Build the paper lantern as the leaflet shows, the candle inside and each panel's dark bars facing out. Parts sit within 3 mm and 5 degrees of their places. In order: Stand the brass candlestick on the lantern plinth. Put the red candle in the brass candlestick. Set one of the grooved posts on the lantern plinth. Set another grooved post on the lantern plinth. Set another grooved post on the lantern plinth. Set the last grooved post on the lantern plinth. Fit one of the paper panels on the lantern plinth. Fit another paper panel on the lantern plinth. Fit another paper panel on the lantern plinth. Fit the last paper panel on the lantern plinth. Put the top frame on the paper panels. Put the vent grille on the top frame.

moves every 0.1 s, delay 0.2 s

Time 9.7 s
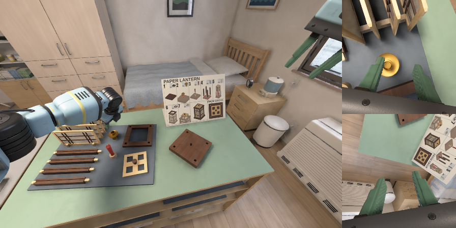C542 R579531324499594534428476565044e628528271 L417626369464591519546500589048e400558294

L502513492
L501508496
L500504498
hold
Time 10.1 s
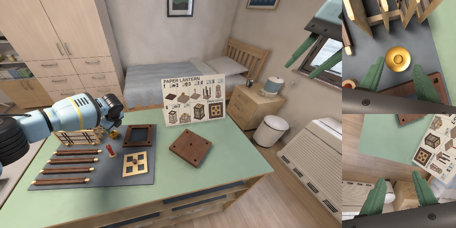C542 R579531324499594534428476565044e628528271 L418631365464591518546500589048e398560293

hold
hold
L499504501
L498508501
L496513502501500500500
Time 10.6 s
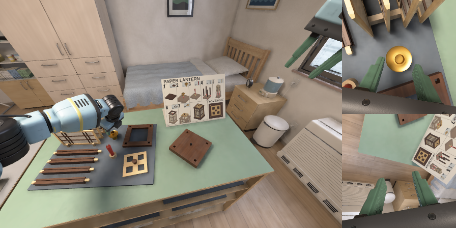C542 R579531324499594534428476565044e628528271 L418632365464592518546500589048e398560293

L494515503
L495513502
L497508502
L499504501
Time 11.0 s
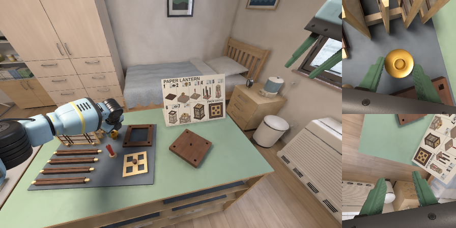C542 R579531324499594534428476565044e628528271 L416638366464591519546500589048e399563292

L500501500
hold
L500499500500500500460
L500500500500500500460
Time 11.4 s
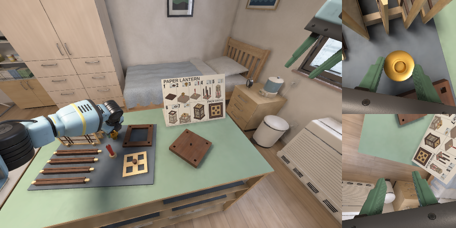C542 R579531324499594534428476565044e628528271 L415639366464591519546499589048e399564292

L500500500500500500460
L500500500500500500470
hold
hold
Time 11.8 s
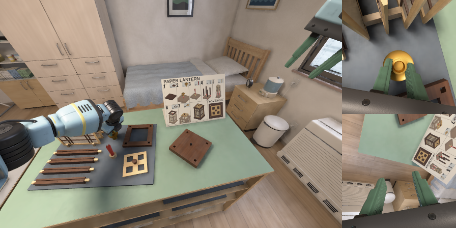C542 R579531324499594534428476565044e628528271 L415639366464591519546499589023e399564292

hold
L500497500
L500492500
L500483501
L500478500
L500479500
L500484500
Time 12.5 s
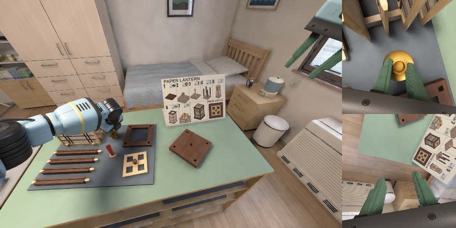C542 R579531324499594534428476565044e628528271 L416634366464591519546499589023e398561292

L500491500
L500497500
hold
hold
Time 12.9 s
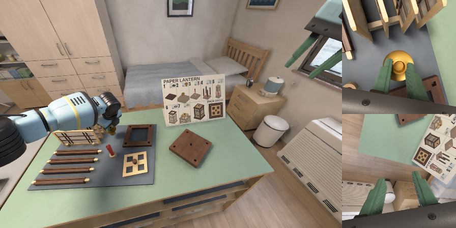C542 R579531324499594534428476565044e628528271 L415629366464591519546500589023e397559292

L506495499499502500500
L513490498499505499500e501492502
L527487497498511498500e503490503
L538487495496517498500e506492505
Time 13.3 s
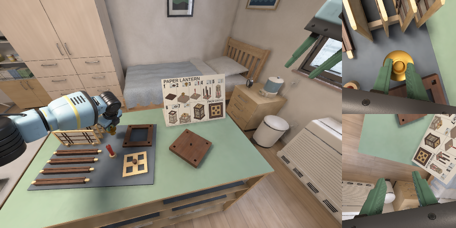C542 R579531324499594534428476565044e628528271 L419626366466592520550500586023e397558292

L548490493495522497500e510495506
L552493493495524496500e513497507
L556495493496525496500e516498507
L556498492497526497500e518500508
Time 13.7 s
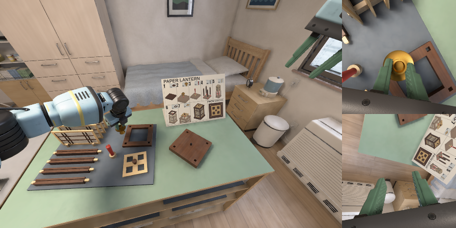C542 R579531324499594534428476565044e628528271 L437622363475594522572503569023e401555295

L556497492498526497500e518500508
L555497492498526497500e520501508
L555498491499526497500e521501508
L555496492500526497500e523500507
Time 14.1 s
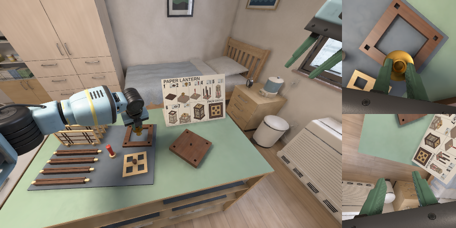C542 R579531324499594534428476565044e628528271 L461622360488596525593502536023e409555298

L555497491501525497500e524501507
L555496492502525497500
L555498491503526498500
L555496492504526498500
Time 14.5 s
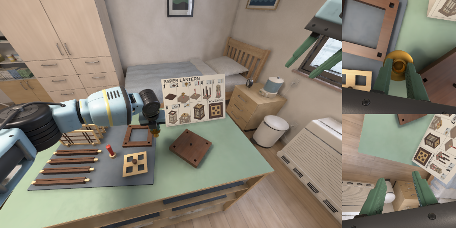C542 R579531324499594534428476565044e628528271 L485621356502596527600499499023e420556301

L555497491505525498500
L555498491505525498500
L552500491505523498500e530502501
L548502492506521498500e528502500
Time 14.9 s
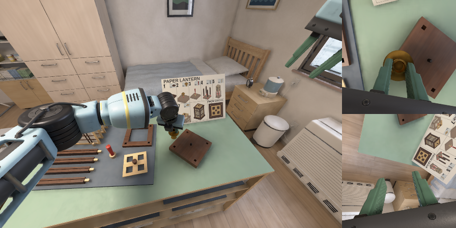C542 R579531324499594534428476565044e628528271 L508620353515594530592498461023e432558302

L537507494505517499500e523505499
L526511495504512499500e517508498
L515510497502506499500e510507498
L507507499e506504499
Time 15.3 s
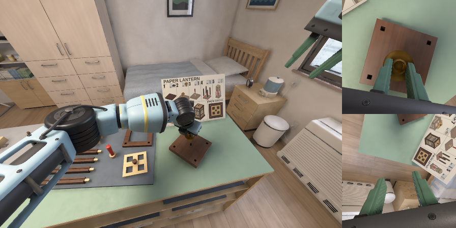C542 R579531324499594534428476565044e628528271 L525623350524592531579500439023e443560302

L502505500500500500500
L500501500
hold
hold
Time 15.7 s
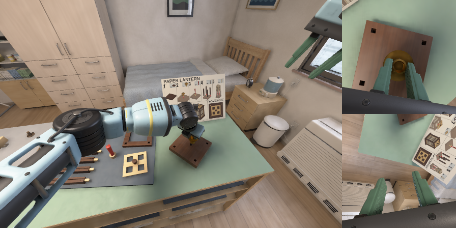C542 R579531324499594534428476565044e628528271 L527625350525592531578500437023e444561302

L499501500
L499503500501500500500
L499505501501500501500
L498506501501500501500
L498506501501500501500
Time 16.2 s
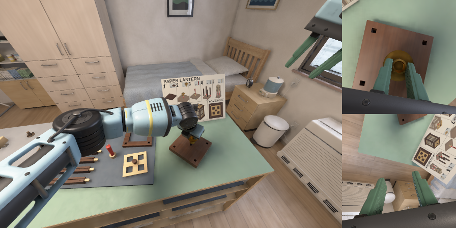C542 R579531324499594534428476565044e628528271 L527626350525592532578501437023e444562302

L499506501501500501500
L500505501
L500505500501500500500
L500506500
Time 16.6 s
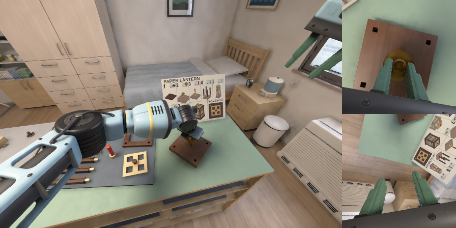C542 R579531324499594534428476565044e628528271 L526629350523592533578503437023e445563301

L500507500
L500507500
L499507500
L499506500
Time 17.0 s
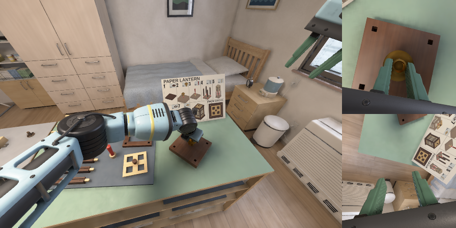C542 R579531324499594534428476565044e628528271 L526632350523591533578503437023e445565301

L500504500
hold
hold
hold
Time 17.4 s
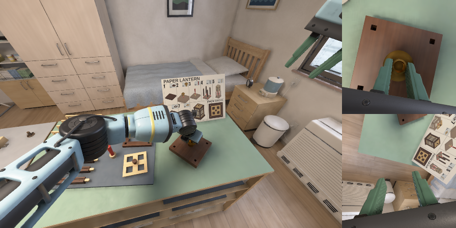C542 R579531324499594534428476565044e628528271 L526634351523591534578503437023e446566301

L499503500499500500520
hold
hold
hold
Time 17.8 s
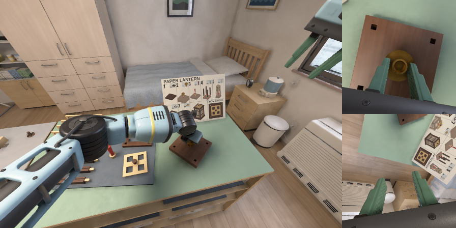C542 R579531324499594534428476565044e628528271 L526634350523591533578503437043e445566301

L500497499
L497493497
L490487495
L480481492501499500500
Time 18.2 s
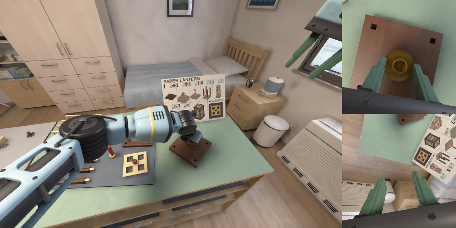C542 R579531324499594534428476565044e628528271 L525633350523591533578503437043e444565301

L468479489501498500503
L458481488501498500500
L450486489500497499500e448487496
L446491489500497499500e445489492
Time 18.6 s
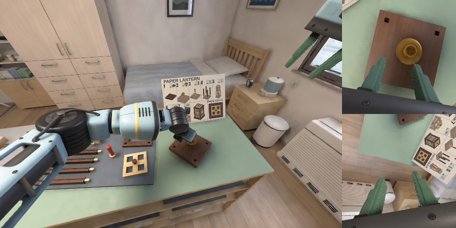C542 R579531324499594534428476565044e628528271 L513625345523591535579503439046e429560302

L444494490501497499500e446492487
L444496490501497500500
L444495491500497500500
L444497490500497499500
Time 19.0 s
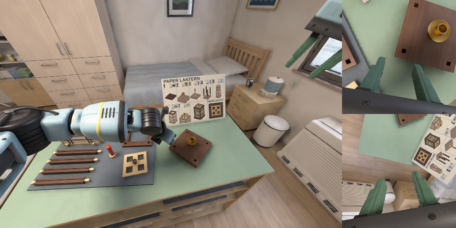C542 R579531324499594534428476565044e628528271 L490622341523590537582503443046e406556297

L444496491501497499500
L444496490501497500500
L444496490500497500500
L444496490500497499500
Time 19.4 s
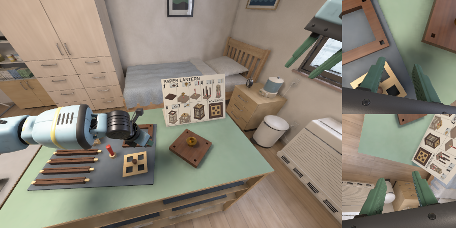C542 R579531324499594534428476565044e628528271 L466620336522589539585502447046e385554285

L444496491500497499500e462492459
L444496491501497499500e467491458
L445498492501497500500
L448502493500497500500
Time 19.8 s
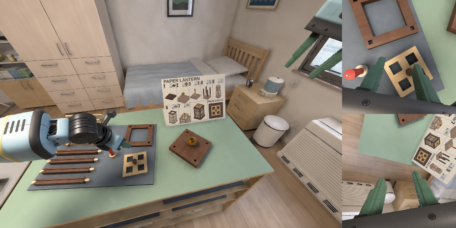C542 R579531324499594534428476565044e628528271 L439618332522589541587501451046e369551267

L457507496500498499500
L468512501500498499500
L481514503
L492512504
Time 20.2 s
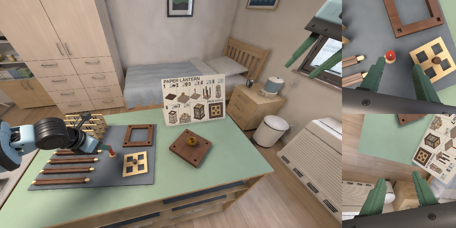C542 R579531324499594534428476565044e628528271 L424621330522588541589500454046e361552254

L499507503
hold
hold
L500500500
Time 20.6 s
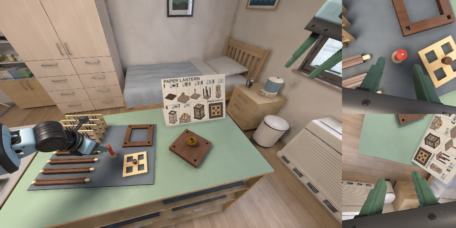C542 R579531324499594534428476565044e628528271 L422624331522588541589500454046e361553254

hold
L500502500
L501506500
L502513502501500500500
L504519505
L505522507
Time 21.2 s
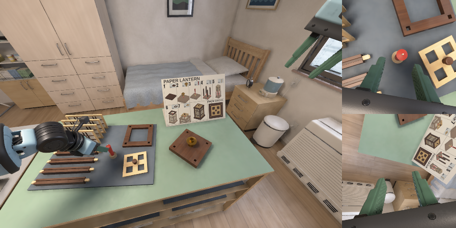C542 R579531324499594534428476565044e628528271 L422626332522588541589500454046e361554255

L505521509
L505517508
L503510505
L501505502
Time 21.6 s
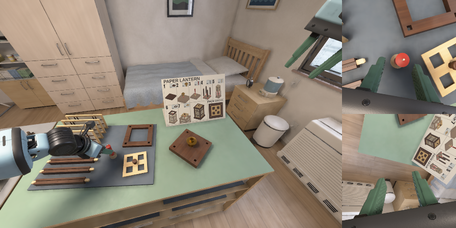C542 R579531324499594534428476565044e628528271 L424635335522588542589500454046e364557260

L500502501
hold
hold
L500500500500500500460
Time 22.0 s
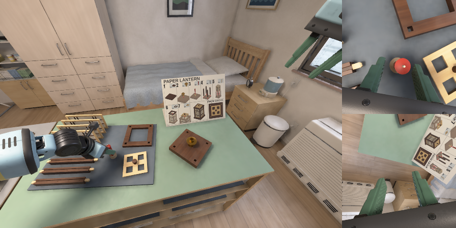C542 R579531324499594534428476565044e628528271 L424637336522588542589500454046e365558261

L500500500500500500460
L500500500500500500460
hold
hold
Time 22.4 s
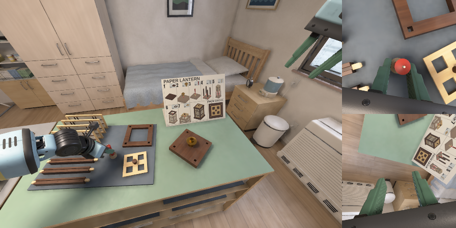C542 R579531324499594534428476565044e628528271 L424637336522588542589500454019e365558261

hold
L500499500
L500496500
L500491500
L500483500
L500477500
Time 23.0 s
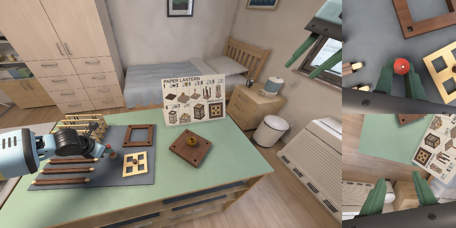C542 R579531324499594534428476565044e628528271 L424636336522588542589500454019e365557260

L500478499e497488497
L500483500
L500490500
hold
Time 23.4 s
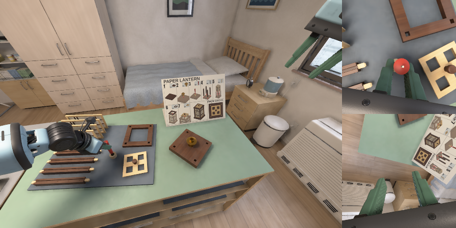C542 R579531324499594534428476565044e628528271 L424627336522588542589500454019e363553259

hold
hold
L506495501
L514490502
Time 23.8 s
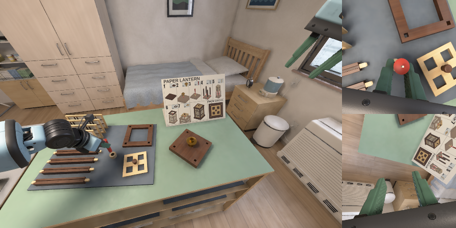C542 R579531324499594534428476565044e628528271 L424625336522588542589500454019e363553259

L527486504500501500500
L540485505500503500500
L549486507499503500500
L554490507499503500500
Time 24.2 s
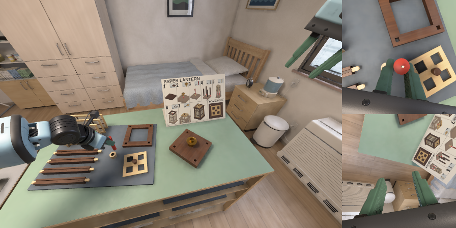C542 R579531324499594534428476565044e628528271 L435620337523588542588500452019e367552265

L556492508500503500500
L557493508500503500500e535498537
L557493507500503499500e538497535
L556493507500504499500
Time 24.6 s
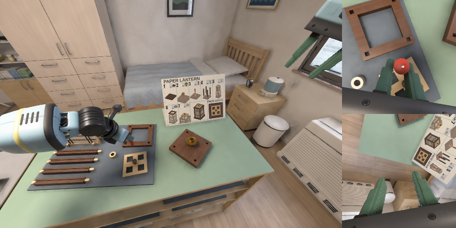C542 R579531324499594534428476565044e628528271 L459616341524588540586500449019e380552281

L556493507500504500500
L556493507500503500500
L555493507500503500500
L556493507500503499500
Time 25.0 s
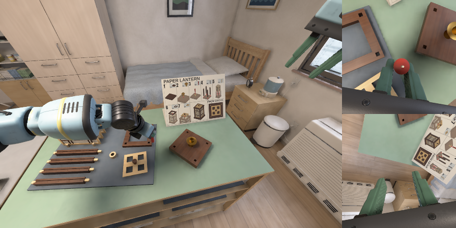C542 R579531324499594534428476565044e628528271 L482613344526589539583500444019e398552294

L556493507500503499500
L556495507500503499500
L553496507500503500500e550498511
L550499506500503500500e548499507
